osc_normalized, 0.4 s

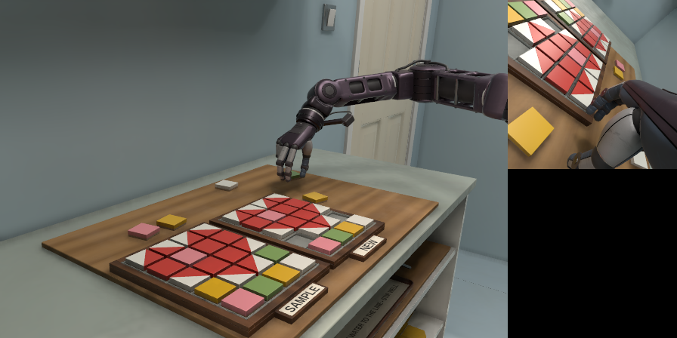R 491 -306 63, 6 7 -100, 65 75 9, 50, tips 13 7 105, 20 70 105, 6 70 105, -8 34 55, -18 32 50. Base. Camera 581 711 360, 0 -96 -27, -100 -1 4

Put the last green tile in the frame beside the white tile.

[-0.011, -0.541, -0.006, -0.057, 0.052, -0.143, -0.25, 0.000, 0.000, 0.000, 0.000, 0.000, 0.000, 0.000, 0.000, 0.000, 0.000, 0.000, 0.000, 0.000, 0.000, 0.000, 0.000, 0.000, 0.000]
